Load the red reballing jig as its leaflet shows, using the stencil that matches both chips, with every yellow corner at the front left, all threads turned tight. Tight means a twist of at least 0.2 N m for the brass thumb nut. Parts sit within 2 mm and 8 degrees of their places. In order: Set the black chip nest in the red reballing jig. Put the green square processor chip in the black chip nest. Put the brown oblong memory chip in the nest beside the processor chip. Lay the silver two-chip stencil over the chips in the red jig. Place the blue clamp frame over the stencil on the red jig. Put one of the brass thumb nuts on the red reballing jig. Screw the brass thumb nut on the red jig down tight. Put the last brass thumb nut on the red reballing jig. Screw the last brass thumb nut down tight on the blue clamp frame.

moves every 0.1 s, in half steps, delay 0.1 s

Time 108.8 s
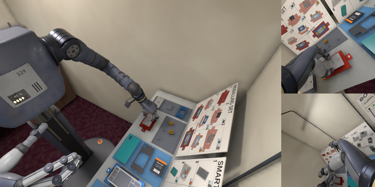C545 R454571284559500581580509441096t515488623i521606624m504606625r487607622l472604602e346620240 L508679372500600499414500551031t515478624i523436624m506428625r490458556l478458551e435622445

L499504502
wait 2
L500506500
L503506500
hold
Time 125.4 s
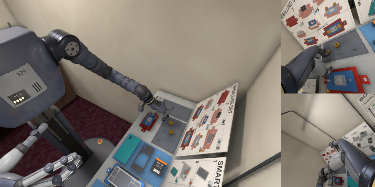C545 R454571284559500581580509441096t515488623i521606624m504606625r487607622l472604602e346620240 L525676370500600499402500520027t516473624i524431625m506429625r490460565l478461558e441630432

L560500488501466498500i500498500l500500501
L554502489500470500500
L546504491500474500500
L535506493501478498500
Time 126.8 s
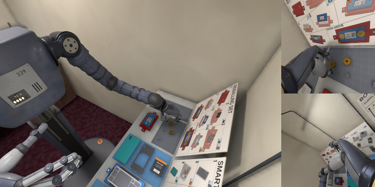C545 R454571284559500581580509441096t515488623i521606624m504606625r487607622l472604602e346620240 L542679366500600500401500486033t515478624i524429625m506429625r490460566l478461559e452635410

L500520500
L500518500
L500512500
L499508502
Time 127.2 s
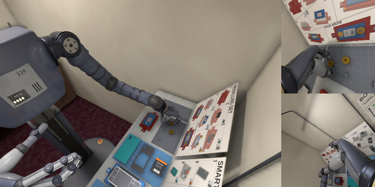C545 R454571284559500581580509441096t515488623i521606624m504606625r487607622l472604602e346620240 L542683366500600500401500486033t515478624i524429625m506429625r490460566l478461559e451636409

Lt500496500i500504500m500503500
Li500505500m500504500
L500500500t500496500m500504500
Lt500496500i500505500m500504500
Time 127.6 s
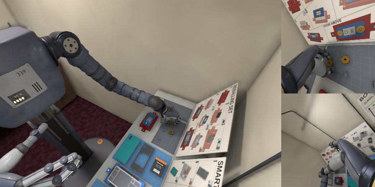C545 R454571284559500581580509441096t515488623i521606624m504606625r487607622l472604602e346620240 L542684366500600500401500486028t515475624i524432625m506431625r490460566l478461559e451636409

Li500505500m500504500
Lt500497500i500505500m500504500
Lt500502500i499500500m500504500
Lt500497499i499502499m500501499r500500499
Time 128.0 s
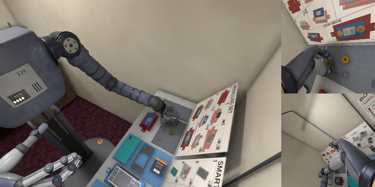C545 R454571284559500581580509441096t515488623i521606624m504606625r487607622l472604602e346620240 L542684366500600500401500486021t515473624i524437626m506436625r490460566l478461559e451636409

Lt501490498i499505499m500503499r500500498l501500499
Lt501484496i499507498m500504498r500500497l501500497
L500500500t501488497i499506498r500500497
Lt501488497i499507498m499506498r500500497l501500497
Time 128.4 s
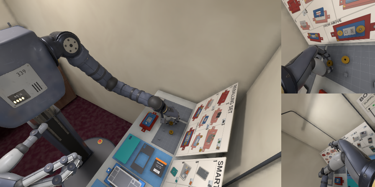C545 R454571284559500581580509441096t515488623i521606624m504606625r487607622l472604602e346620240 L542684366500600500401500486019t515471624i524437626m507436625r490460565l479461558e451636409

Lr500500497l501499498
L500498500t502488497r500500497l501499498
L500488500t502487497i499508498r500500497l500500498
L499474502r500500497l500500498
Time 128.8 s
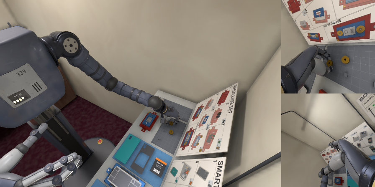C545 R454571284559500581580509441096t515488623i521606624m504606625r487607622l472604602e346620240 L542684366500600500401500486018t515471624i524438625m506437625r490460561l480460555e451636409

L491460506500494500500l500500498
L479450509500488500500t502486496m500506498r499499498
L463458518500478500500l500499499
L450472526500470500500t502484495i498509497m500507497r500499498l500499499e468512507
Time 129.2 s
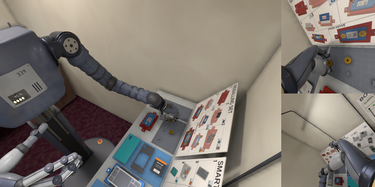C545 R454571284559500581580509441096t515488623i521606624m504606625r487607622l472604602e346620240 L540676367501600499402501481018t515471624i524438626m506437625r490460558l479460552e450636411

L443486528500466500500r500499499l500499499e462514505
L442496527502466501500i498510497r500499499l500499499
L442500527502466501500r500499499
L444502527502466501500
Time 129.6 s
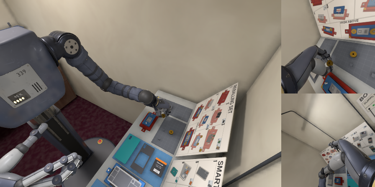C545 R454571284559500581580509441096t515488623i521606624m504606625r487607622l472604602e346620240 L528672373501600500409501458018t515470624i524438626m506437625r490459557l478459551e441639411

L450502526502468501500
L455502522500474500500
L464504516499480502500
L475506511500484503500
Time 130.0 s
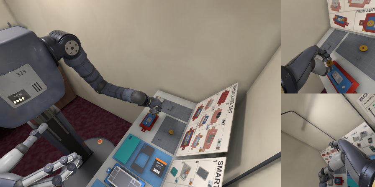C545 R454571284559500581580509441096t515488623i521606624m504606625r487607622l472604602e346620240 L517672379501600500421501438018t515470624i524438626m506437625r490458556l478458551e432641410

L484506508502490501500
L492506504500494500500
L496504502
hold
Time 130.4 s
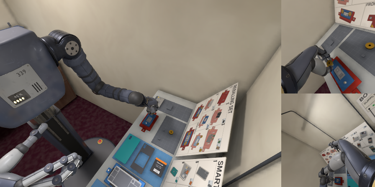C545 R454571284559500581580509441096t515488623i521606624m504606625r487607622l472604602e346620240 L513673380501600500427500432018t515470624i524438626m506437625r490458556l478458551e429642409

hold
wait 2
L498502499
L498504499
L498508499
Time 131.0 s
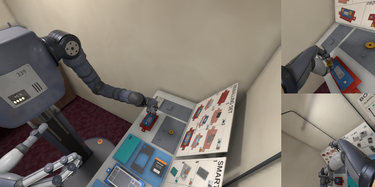C545 R454571284559500581580509441096t515488623i521606624m504606625r487607622l472604602e346620240 L513674380501600500427500432018t515470624i524438626m506437625r490458556l478458551e429642409

L500510500
L500512500
L500512500e501498506
L500508500
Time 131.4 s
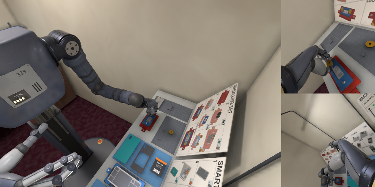C545 R454571284559500581580509441096t515488623i521606624m504606625r487607622l472604602e346620240 L513676380501600500427500432018t515470624i524438626m506437625r490458556l478458551e428642409

L500506500
hold
hold
L498502499500516500500
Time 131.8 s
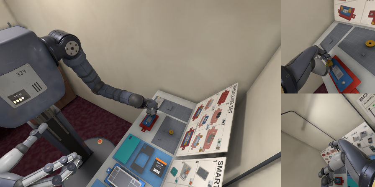C545 R454571284559500581580509441096t515488623i521606624m504606625r487607622l472604602e346620240 L513677380501600500427500432018t515470624i524438626m506437625r490458556l478458551e428642409

L498502499500532500500
L500500500500538500500
L499500502500540500500
L500502500500540500500
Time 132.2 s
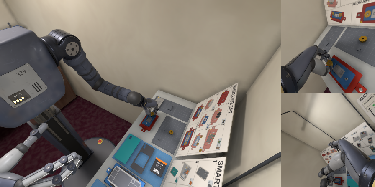C545 R454571284559500581580509441096t515488623i521606624m504606625r487607622l472604602e346620240 L513677380501600500414501450018t515470624i524438626m506437625r490458556l478458551e427640416

L500502500500536500500t502488497i499508498m500505499r500499500
L499500502500520500500t500496499i500503499m500502499
L500500500500506500500t500501500i500499500m500499500r500501500
Lt499502500i500498500m500498500r500501500
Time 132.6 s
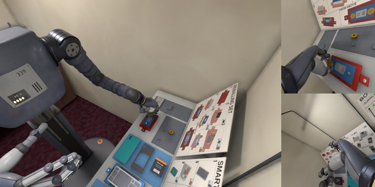C545 R454571284559500581580509441096t515488623i521606624m504606625r487607622l472604602e346620240 L513677381501600500405501469019t515471624i524437626m506437625r490457556l478458551e427637425

Lt500503500i499497500m500497500
Lt500504500i500496500m500496500
Lt500504500i500494500m500494500r500500503l500500503
L500500500m500496500r500501503l500501503
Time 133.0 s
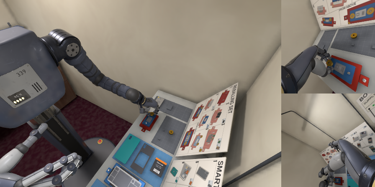C545 R454571284559500581580509441096t515488623i521606624m504606625r487607622l472604602e346620240 L513677380501600500405501469027t515475624i524433626m506433625r491458556l478458551e427637425

Lr500501507l501502506
Li500500499l500501504
Lm501500500l500500503
Lr499500502l500500502
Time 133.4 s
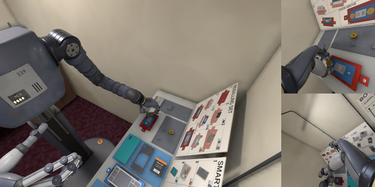C545 R454571284559500581580509441096t515488623i521606624m504606625r487607622l472604602e346620240 L513677380501600500405501469032t515477624i524430625m506430625r491460563l478460557e427637425

L497498500r499500502
L491500499e499496509
L487500494r500500502l500500501e497498505
L492500480
L498500469l500501501
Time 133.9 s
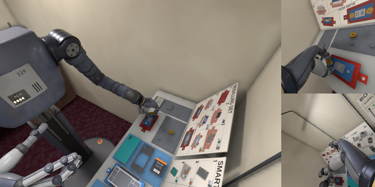C545 R454571284559500581580509441096t515488623i521606624m504606625r487607622l472604602e346620240 L511677380501600500405501469032t515477624i524430625m507429625r490460565l478460559e426637425

L493500465
L482500470m500506499
L467500484l501500500
L460502501m499509498
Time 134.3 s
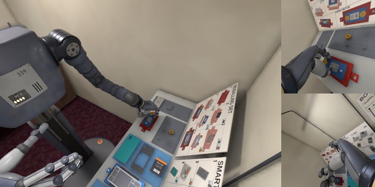C545 R454571284559500581580509441096t515488623i521606624m504606625r487607622l472604602e346620240 L510677374501600500405501469035t515477624i524430625m507424626r490460566l478461560e427639421

L468502521m498511497
L476502537m498508498
L484502543m498503499
L493504541m499499501
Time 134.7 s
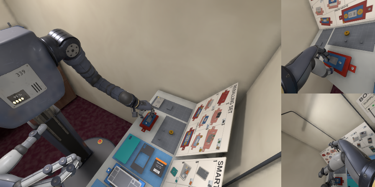C545 R453571283559500581580509441096t515488623i521606624m504606625r487607622l472604602e346620240 L503677376501600500405501469029t515477624i524430625m506435623r490460566l479461560e421638425

L508502540i500498501m500496501
L525502535i500495501m501495501
L537502514i500493502m501496501e530496506
L539502493i500491502
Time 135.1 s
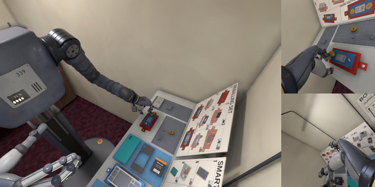C545 R453571283559500581580509441096t515488623i521606624m504606625r487607622l472604602e346620240 L504677384501600500405501469028t515477624i523435624m506432624r490460566l479461560e419635430

L528502474i501491502
L516500460i502494501
L508500457
L508500461i501502500
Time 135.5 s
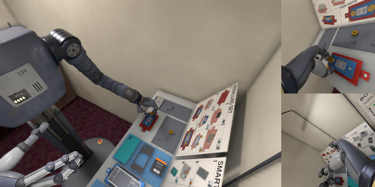C545 R454571284559500581580509441096t515488623i521606624m504606625r487607622l472604602e346620240 L510678381501600500405501468035t515477624i523424626m506430625r490460566l479461560e425636426

L497500463i500503499
L484500471i500504499m500507498
L469500485m500509498
L461500499m499510498
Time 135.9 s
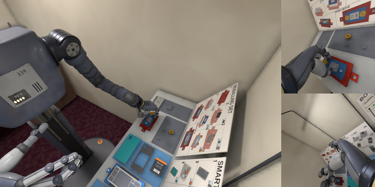C545 R454571284559500581580509441096t515488623i521606624m504606625r487607622l472604602e346620240 L510677374501600500405501469036t515477624i524428626m507423627r490460566l479461560e427639421

L465502519m499512497
L476502537m498509498
L485502546
L492504543m499499501
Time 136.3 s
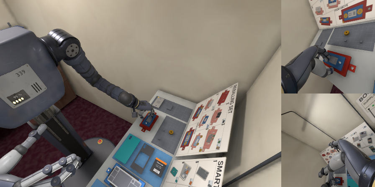C545 R453571283559500581580509441096t515488623i521606624m504606625r487607622l472604602e346620240 L503677376501600500405501469029t515477624i524429625m507436623r490460566l479461560e421637425

L509504539m500495501
L526502533i499496501e517488522
L537502514i500493501m500495501
L539502493i500491502m500498501
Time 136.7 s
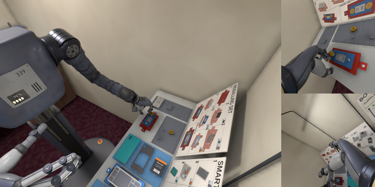C545 R453571283559500581580509441096t515488623i521606624m504606625r487607622l472604602e346620240 L504677384501600500405501469028t515477624i523436624m506432625r490460566l479461560e420635431

L528502474i501491502
L515500462i502494501
L504498471
Li501502500
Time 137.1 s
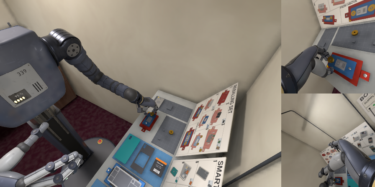C545 R454571284559500581580509441096t515488623i521606624m504606625r487607622l472604602e346620240 L510678381501600500405501468035t515477624i523424626m506430626r490460566l479461560e425636427

Li500503499m501502499
Li500505499
L500500493i500506499m501504498
L504500481i499506499
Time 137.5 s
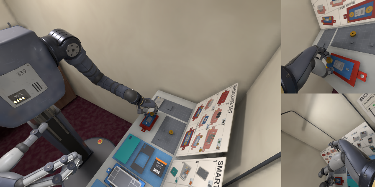C545 R454571284559500581580509441096t515488623i521606624m504606625r487607622l472604602e346620240 L510678380501600500405501468036t515477624i525425626m506427626r490460566l479461560e425637426

L505498469i499506499
L495498465i499504500m501506499
L482498470i500500501
L468500482m500510498
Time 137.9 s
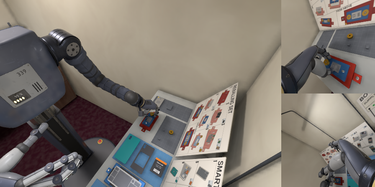C545 R454571284559500581580509441096t515488623i521606624m504606625r487607622l472604602e346620240 L511678376501600500405501468034t515477624i524431625m507424626r490460566l479461560e427638422

L461500499m499511497
L466502520m498512497
L477500535
L486502541m499501500
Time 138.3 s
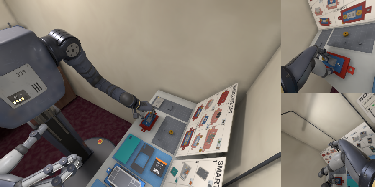C545 R453571283559500581580509441096t515488623i521606624m504606625r487607622l472604602e346620240 L504677374501600500405501469029t515477624i524430626m507435623r490460566l479461560e422638423

L491504540m499497501e486482537
L508502537i500497500m500494502
L526500533m500494502
L537500514i500494500
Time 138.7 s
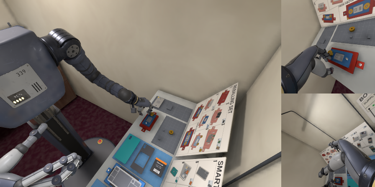C545 R453571283559500581580509441096t515488623i521606624m504606625r487607622l472604602e346620240 L503678383501600500405501469028t515477624i523434625m506434624r490460566l479461560e419635431

L539502493i500492501
L528502474i501491501
L514500463i502494501
L504498471
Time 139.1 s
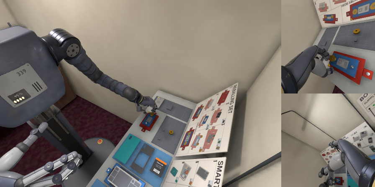C545 R454571284559500581580509441096t515488623i521606624m504606625r487607622l472604602e346620240 L509678383501600500405501468033t515477624i523427625m506430625r490460566l479461560e424635429

Li501502500
Li500504499
L498500496i500505499
L500500493i499506499m501503499
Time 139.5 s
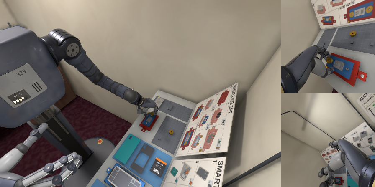C545 R454571284559500581580509441096t515488623i521606624m504606625r487607622l472604602e346620240 L510678380501600500405501468036t515477624i525424626m506427626r490460566l479461560e425636426

L504500481i499506500
L506498467i499506500m501503499
L497498463i499505500m500505499
L483500468i500501500m500508498
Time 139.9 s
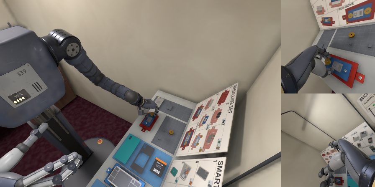C545 R454571284559500581580509441096t515488623i521606624m504606625r487607622l472604602e346620240 L511678377501600500405501468035t515477624i524430625m507424626r490460566l479461560e427637424

L467502484i500499500m500510498
L460500501i500498500m499511497
L465502519m498511497e475492524
L477502535m498506498
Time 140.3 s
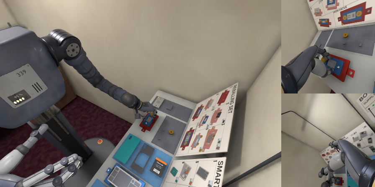C545 R454571283559500581580509441096t515488623i521606624m504606625r487607622l472604602e346620240 L506678373501600500405501469032t515477624i524430625m508430625r490460566l479461560e424638422

L486502541m499501500
L492502539m500498501
L508502537m500495501
L526502533i500496501m500495502
